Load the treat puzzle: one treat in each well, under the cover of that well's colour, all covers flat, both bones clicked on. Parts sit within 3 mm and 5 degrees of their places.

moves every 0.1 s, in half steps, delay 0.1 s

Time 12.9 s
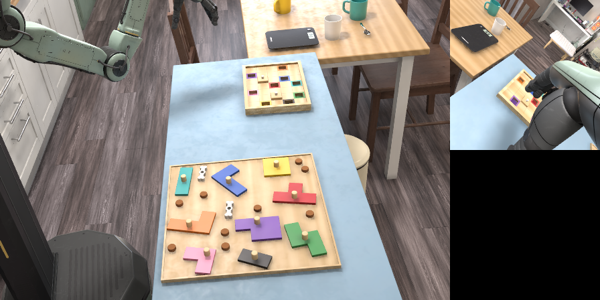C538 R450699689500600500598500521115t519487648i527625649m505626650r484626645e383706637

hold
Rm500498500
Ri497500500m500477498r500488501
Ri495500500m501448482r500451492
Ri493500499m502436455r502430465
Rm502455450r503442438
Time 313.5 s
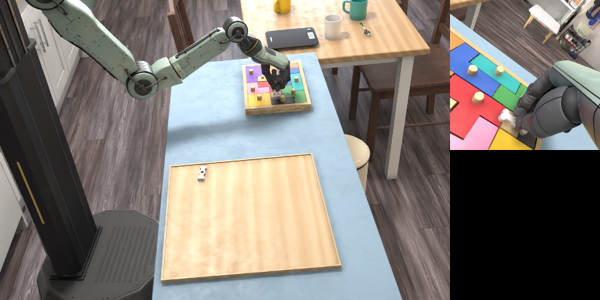C538 R517743649500600500600500502000t520550648i531564649m508563649r487551570e410713619

R465472445500502500500t500484501i501513501m500514501r500499507
R454482428i500508500r500499506
R447492420500502502500
R445498419500504502500r500499502
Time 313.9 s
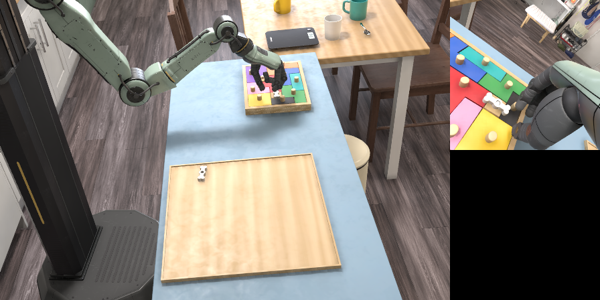C538 R508738634501600500600499501023t520535649i531577650m508577650r487549579e402717612

R445500417
R446502414498502502500
R444502415498504502500
R444502415
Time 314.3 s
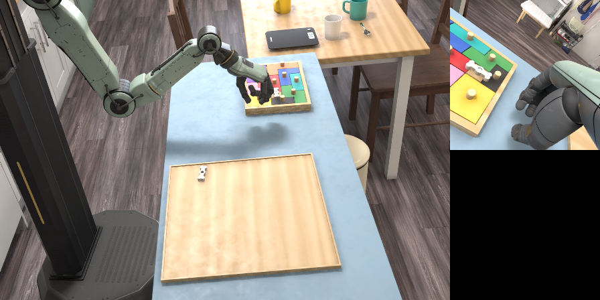C538 R496738615501600500600499498024t520534649i531577650m508577650r487548580e390722605

R445502417500504502500
R445502417
R444502415
R444500415498504502500
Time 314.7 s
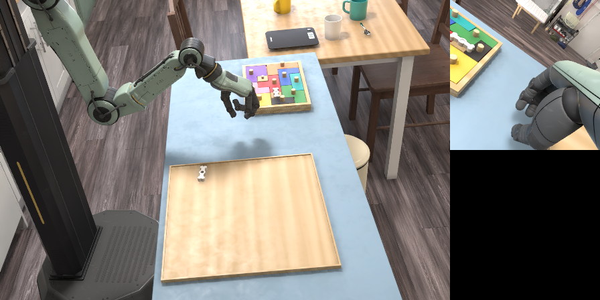C538 R484738597500600501600500497024t520534649i531577650m508577650r487548580e380724601

R444500415
R447502416498504500500
R447502416
R445504417500502502500
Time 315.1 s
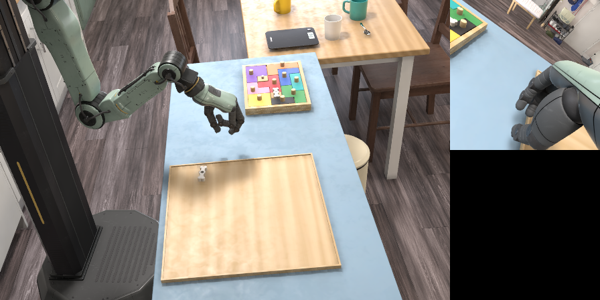C538 R472738577501600500600499494024t520534649i531577650m508577650r487548580e372726599

R447506418500504502500
R451514424
R456524432498502502500
R463538443
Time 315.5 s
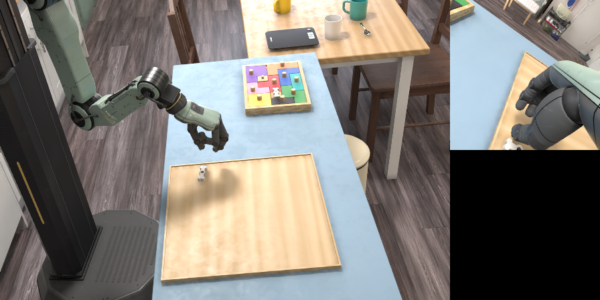C538 R461741560500600501600500492024t520534649i531577650m508577650r487548580e367726599

R472548456498502500500
R484546475498502500500
R493536491
R498520498
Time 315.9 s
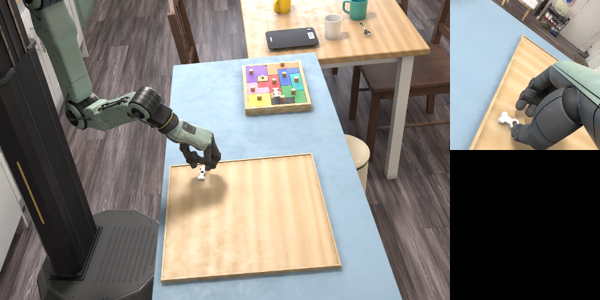C538 R457751554500600501600500491024t520534649i531577650m508577650r487548580e364726601

R500506500
hold
hold
R500508500500502500500
R500518500
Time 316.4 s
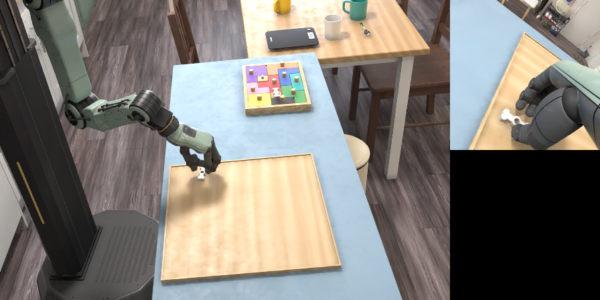C538 R457752554500600500600500491024t520534649i531577650m508577650r487548580e363726602

R500522502500502502500
R500516500
R500508500
hold
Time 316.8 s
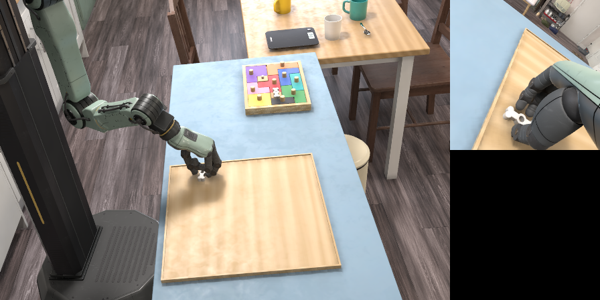C538 R457756554499600500599501490024t520534649i531577650m508577650r487548580e362726602

hold
Rt500502500i500498500m500498500
Rt500506500i500494500m500495500
Rm500495500
Rt500505500i499494500m500495500
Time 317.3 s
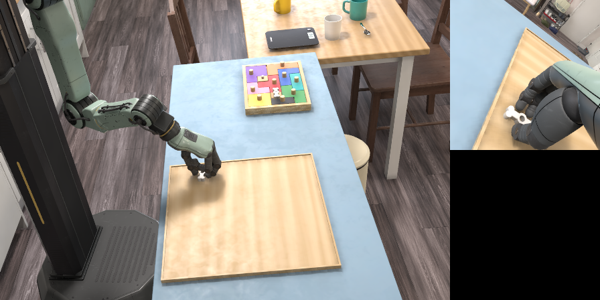C538 R457756554499600500599501490017t520538649i531574650m508574650r487548580e362726602

Rt500505500i499494500m500495500
Rt499500500m500499500
Rt500504498i500497498m500498498
Rt501509497i499496498m500497498r500500497
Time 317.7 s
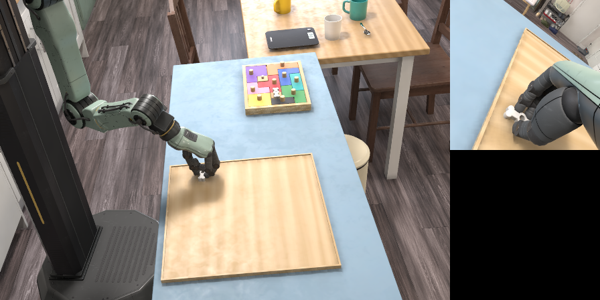C538 R457756554500600500599501490013t519539649i531570651m508571651r487548580e362726602

R500500500t502513496m500495498r500500496
R500484500t501511497i499496499
R502464502i499495498r500500497
R507444511r500500497
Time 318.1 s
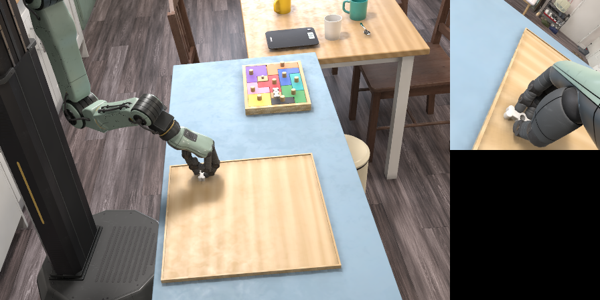C538 R456754554499600500599501490011t520541648i531571650m508571650r487548576e363726601

R512434527r500500497
R521442552500498500500r500501497
R530458572r500501497
R536476585500496500500
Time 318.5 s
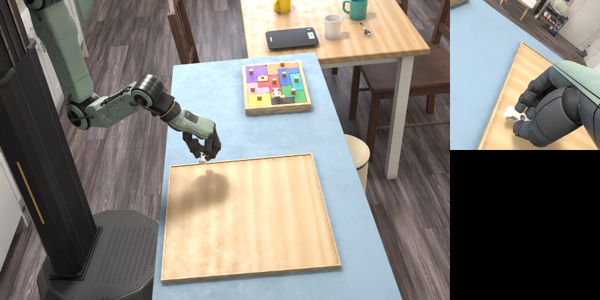C538 R460741563500600500600500490011t520541648i530570650m508571650r487549572e367726600

R538488591r500501497
R538496593502498500500
R538498593502496500500
R538500593r499502499
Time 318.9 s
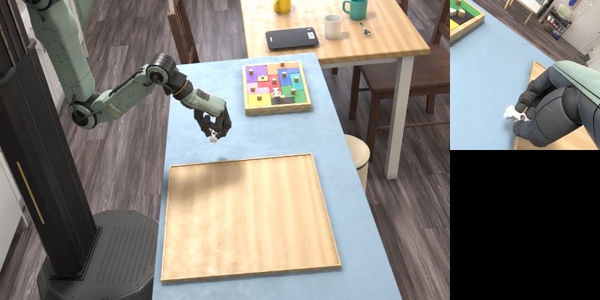C538 R468738583499600499600501492011t520541648i530570650m508571650r487550568e369726601

R540500595502498498500
R540500595502496498500
R538500595
R538500593502498500500
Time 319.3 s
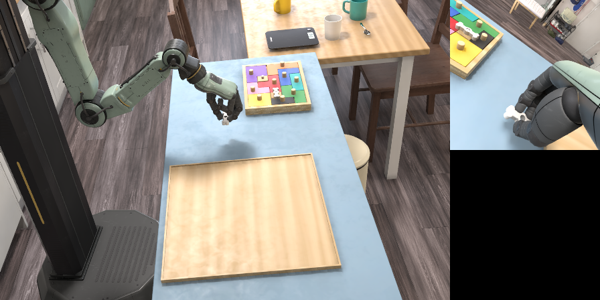C538 R477738604499600499600500494011t520541648i530570650m508571650r486552568e374725603

R538500593502496500500
R540500593
R540500595502496498500
R538498595
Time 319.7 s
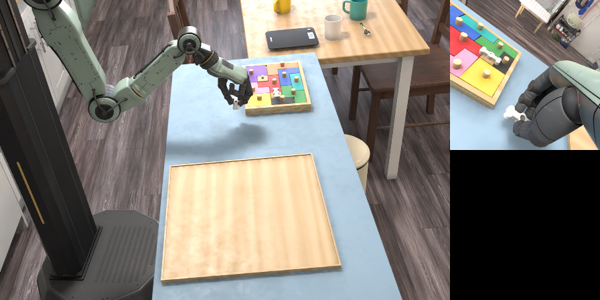C538 R486738625499600499600501496011t520541648i530570650m508571650r486552568e384723608

R538498593502498500500
R538500593502496500500
R540500593
R540500593500498498500
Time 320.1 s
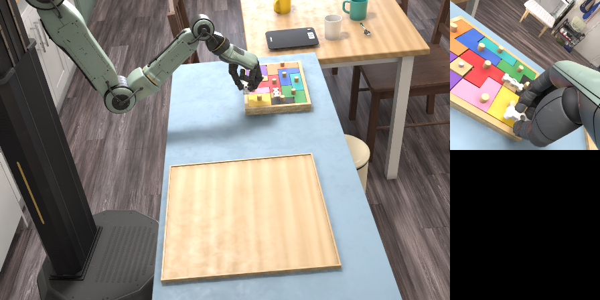C538 R495738649499600500600501499011t520541648i530570650m508571650r486552568e394720617

R538500593500496498500
R536504589
R533510583502498500500
R531520576502498500500
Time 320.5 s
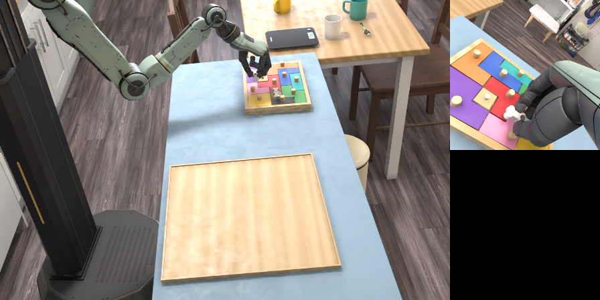C538 R502739667499600499600501500011t520541648i530570650m508571650r486552568e404714627

R527528562502498498500
R517532539
R507530515
R502516504t502510497i500496499m499494497
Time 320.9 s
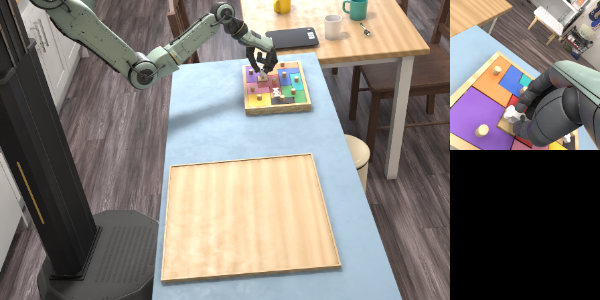C538 R507745679499600499600501502011t520541648i530570650m508571650r486552568e407711631

hold
hold
hold
R500502498
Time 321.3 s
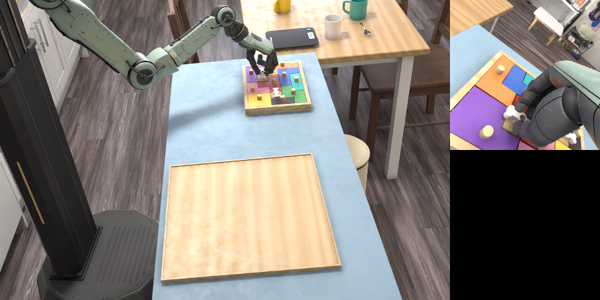C538 R507747680500600500600500502011t520541648i531571650m508571649r486552568e406711631

R500502498502502498500
R500504498
R498508500500502498500
R500512500
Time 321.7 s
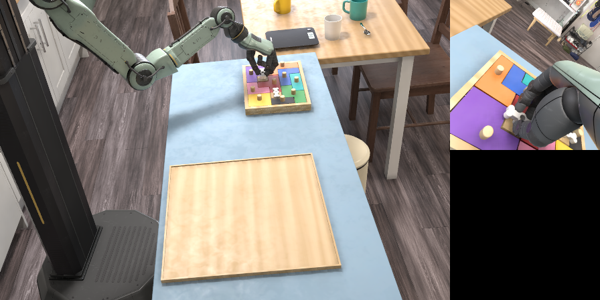C538 R507747679501600501600499501011t520541648i531571650m508571649r486552568e406712630

R500512500
R500510498
R500510500t500510497i499495498m500495498
R500506500
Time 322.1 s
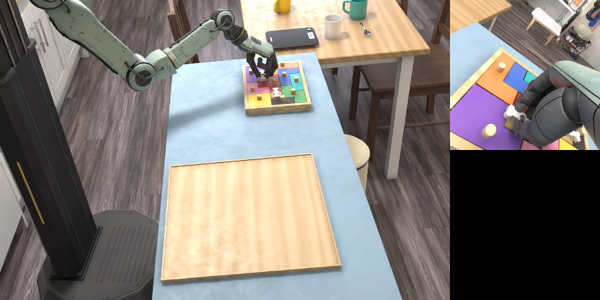C538 R507750679501600501600499500011t520541648i531571650m508571649r486552568e405712630

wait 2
Rt500505499i500498499m500498499
Rt501500500i500500501m500499500
Rt500499500i500501500m500501500
hold
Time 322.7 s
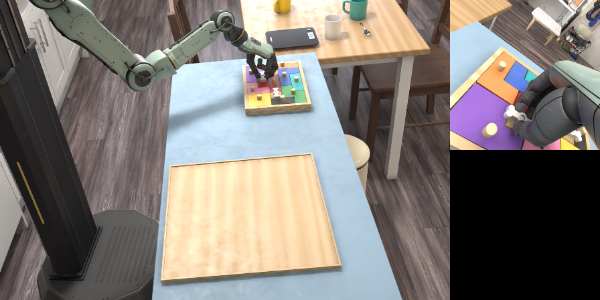C538 R507750679502600501600498500013t520540649i531571651m508571650r486552568e405712630

Rt500499500i500501500m500501500
Ri500502500m500501500
Rt500498500m500502500
Rt500499500
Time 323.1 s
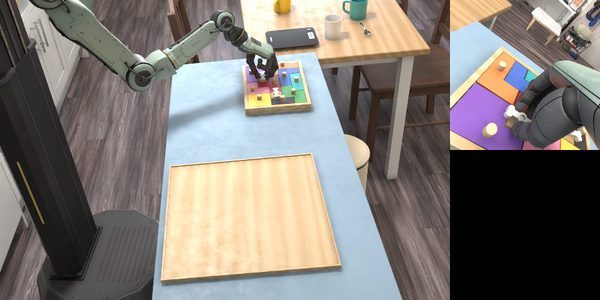C538 R507750679501600501600499500016t520538649i531573650m508573650r486552568e405712630

Ri500502500r500499503
Rm500501500r500499506
R500494500r500499506
R500484500r501499506
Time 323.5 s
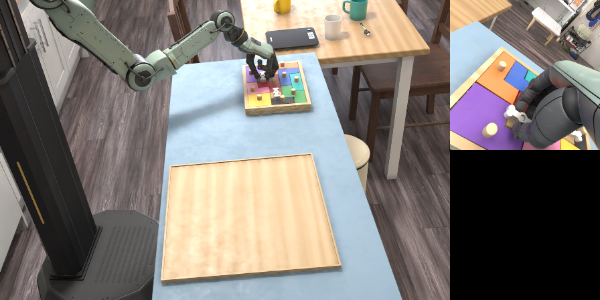C538 R507750679501600501600499500018t520537649i531575650m508575650r486551573e405712630

R500480500500500502500r501498505
R500486500498498502500r500498505
R500492500498498502500t499500500
hold
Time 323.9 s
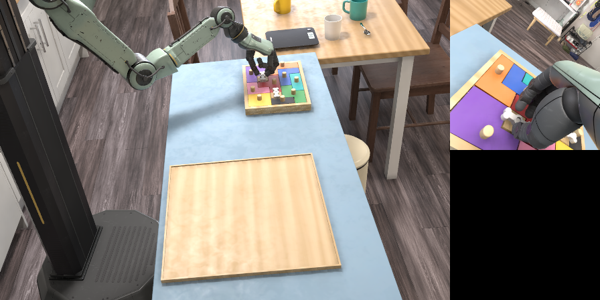C538 R507747679500600500600500501019t520537649i531575650m508575650r486549579e406711631

hold
hold
Rt500503500i499496500m500497500
Rt500505500i499494500m500495500
Rt500505500i500494500
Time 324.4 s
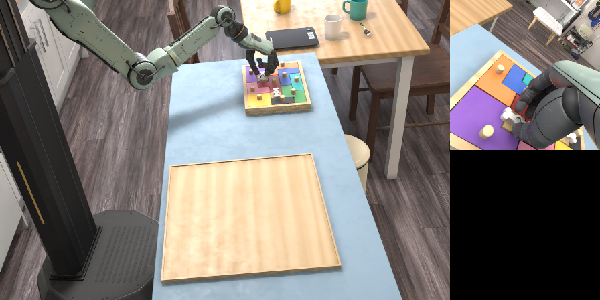C538 R507747679500600500600500501013t519540649i531572650m508572650r486549579e406711631

Rt500505500i500494500m500495500
Rt500504500i500494500m500495500
Rt500504500i500494500m500495500
Rt500504500i500495500m500495500
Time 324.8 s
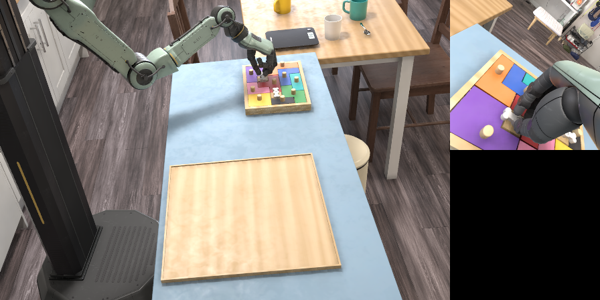C538 R507747680500600500600500501001t519545649i531565650m508566650r486549579e406711631

Rt500505500m500496500
R500502500t500501500i500498499m500499500
R500506500t500505499i499497499m500498499r500500499
R500510500t501508497i499496498m500496498r500500496
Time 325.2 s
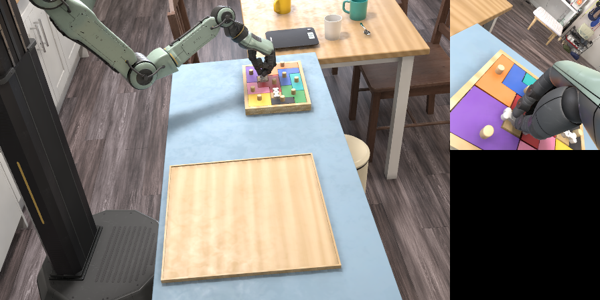C538 R507747680500600500600500501000t519548649i531561650m508563650r486549579e406711631

R500512498t501510497i499495498m500495498
R498518498t501503499i500499499m500499499r500500496
R498522498m500499500r500500497
R496526498r500501497
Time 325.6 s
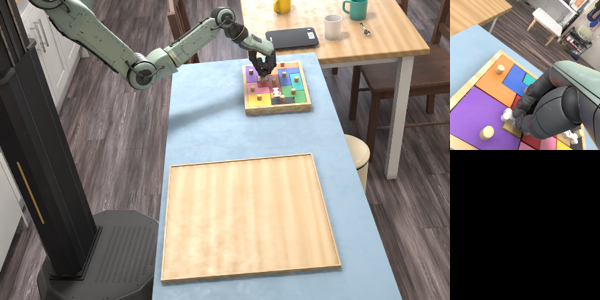C538 R508748680501600501600499501000t519549648i531560649m508561649r486549574e406711631

R496530498
R496530498t501505498m500499500r500501500
R496530498498502504500t501509497i499498499m500498499r500500499
R496524498t501510497i499497500r500501497
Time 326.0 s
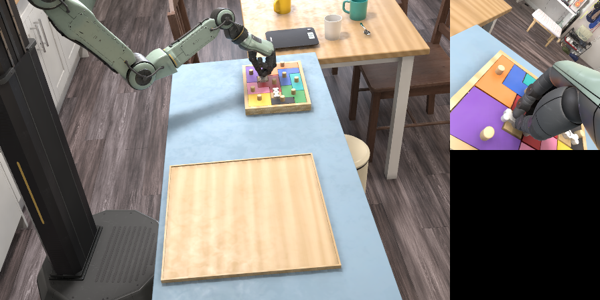C538 R508748680502600501600498501000t519549648i530559648m508560648r486550573e406711631

R496512498i499495500
R496502496r500501497
R496494498i499498499m499497499r500501498
R498490500t501508497m499498499
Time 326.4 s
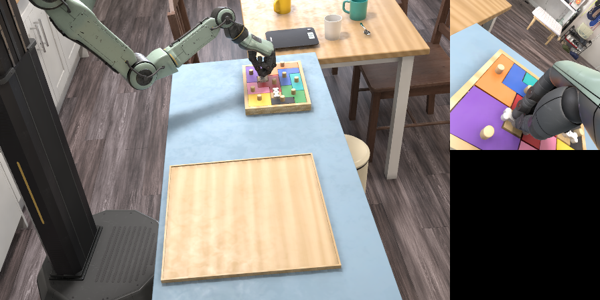C538 R507748679500600500600500500000t519549648i531559650m508561649r486551569e406712631

R500490500m500497499
Rt502509497i499497498
hold
hold
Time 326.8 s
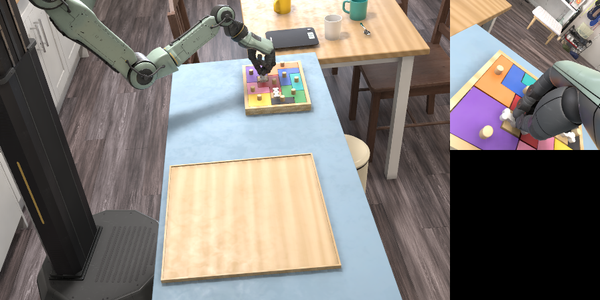C538 R507746679500600500600500500000t519550648i530561649m508561649r486551568e406711631

R500486500t501507498i500498499m499498499
R500468500t500496500i500507501m500507500r500498505
R498448498t500485500i501513501m500515500r500499506
R496436498t500482501i501513500m500518501r501497509
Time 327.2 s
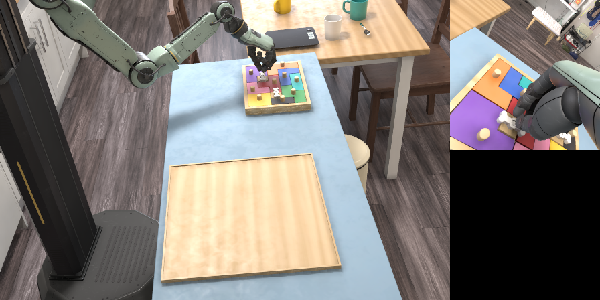C538 R507738679500600500600500500010t519542648i531570650m508571649r486550573e408710632

R487432493t500486501i500514500r501499507
R477432488r500499505
R466438483
R458444480i500501500
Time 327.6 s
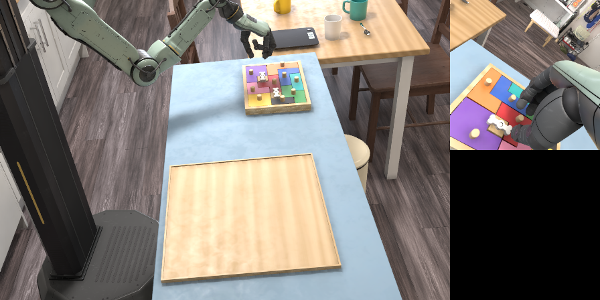C538 R502725677501600500600499500029t519532649i531581650m508580650r486548579e408710632

R454450476
R456458476
R466470483
R477480490
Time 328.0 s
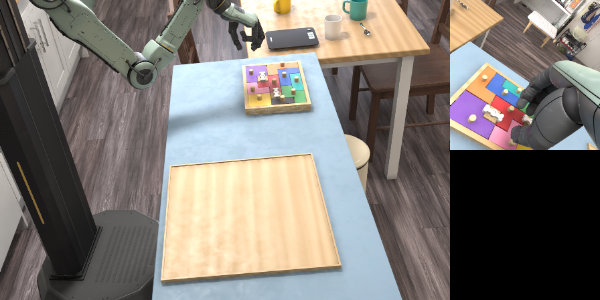C538 R493715672501600500600499500030t519532649i531581650m508580650r486548580e406711631

R490490495
hold
hold
hold
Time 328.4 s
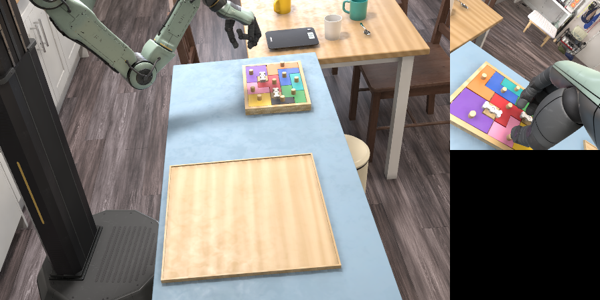C538 R492714671500600500600500500030t519532649i531581650m508580650r486548580e406711631

hold
hold
hold
hold
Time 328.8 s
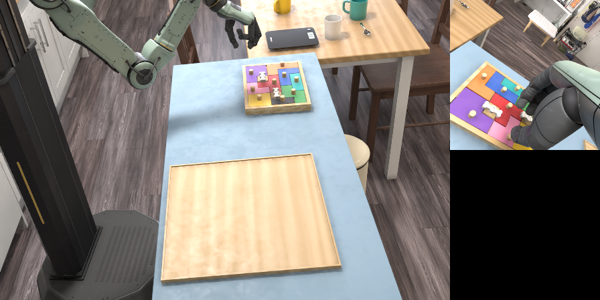C538 R492714671500600500600500500030t519532649i531581650m508580650r486548580e406711631

hold
hold
hold
hold
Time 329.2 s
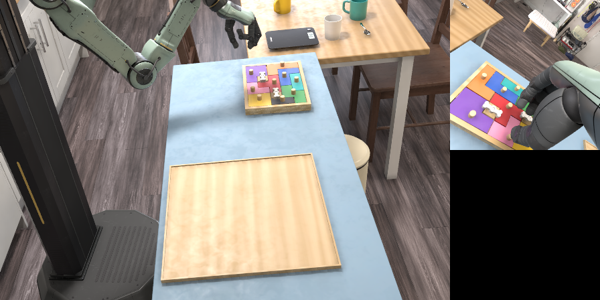C538 R492714671500600500600500500030t519532649i531581650m508580650r486548580e406711631

done
